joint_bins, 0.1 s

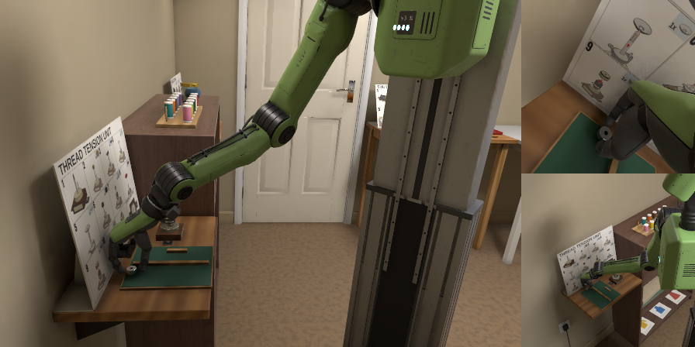R joints 6 23 67 -45 42, 484 -411 24, 0 1 -100, 79 -62 -1, 15, tips 15 26 125, 15 68 126, 7 43 75, -10 40 67. Torso joints 883. Base. Camera 849 270 516, -72 -61 -34, -66 75 4

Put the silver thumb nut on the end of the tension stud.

128 128 128 128 128 15 128 129 128 128 127 128 128 128 128 128 128 128 128 128 128 128
